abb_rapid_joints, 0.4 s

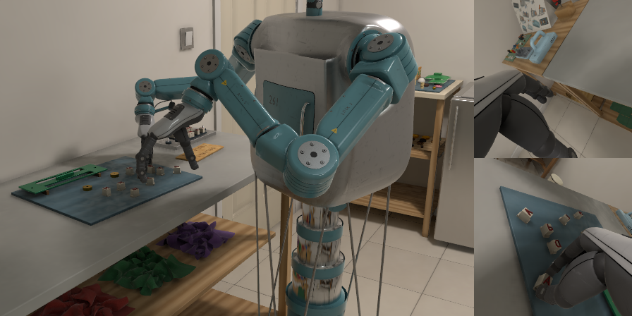R joints -29 53 37 91 97 -82 -84, 266 -515 881, 0 0 -100, 50 86 0, 7, tips 15 30 125, 16 61 126, 6 44 74. L joints 58 15 -53 116 24 -112 61, 469 56 1047, 0 0 -100, -100 0 0, 96, tips 15 12 123, 21 -106 124, 4 -106 125. Torso joints 356. Base. Camera 915 1009 1406, -51 -80 -31, -84 54 0
T_ROB_R: MoveAbsJ [-29.0,52.8,37.1,90.6,97.0,-82.4,-84.1], vmax, fine, tool0;
T_ROB_R: g_MoveTo 7.2;
T_ROB_R: Set_thumb [15.0,30.0,124.8];
T_ROB_R: Set_index [15.6,60.5,126.3];
T_ROB_R: Set_middle [6.0,43.8,74.2];
T_ROB_L: MoveAbsJ [58.4,15.3,-52.7,116.2,23.9,-112.4,60.5], vmax, fine, tool0;
T_ROB_L: g_MoveTo 96.0;
T_ROB_L: Set_thumb [15.2,12.0,123.1];
T_ROB_L: Set_index [21.2,-105.7,124.2];
T_ROB_L: Set_middle [4.1,-106.2,125.3];
Set_torso [355.6];
Set_base [0.0,0.0,0.0];

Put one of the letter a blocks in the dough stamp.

T_ROB_R: MoveAbsJ [-29.9,53.1,39.0,92.0,97.4,-83.4,-82.8], vmax, fine, tool0;
T_ROB_R: g_MoveTo 0.0;
T_ROB_R: Set_thumb [16.2,43.3,120.2];
T_ROB_R: Set_index [17.6,48.8,121.2];
T_ROB_R: Set_middle [6.0,44.0,69.8];
Set_base [0.0,0.1,0.0];
